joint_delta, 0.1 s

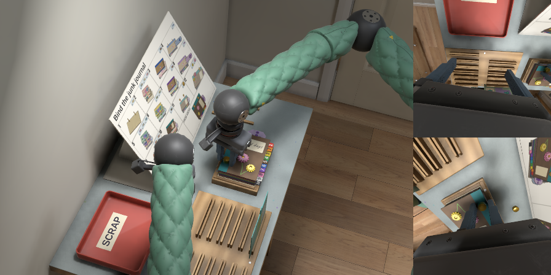R joints 96 35 -88 108 -85 93 167, 724 -56 60, 1 0 -100, 100 -7 1, 26. L joints 97 47 -78 107 100 -104 62, 730 207 164, 0 0 -100, 0 -100 0, 110. Torso joints 449. Base. Camera 276 971 1524, 28 -56 -78, -88 -48 3

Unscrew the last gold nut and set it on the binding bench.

R500501500501501501500474 B500500500
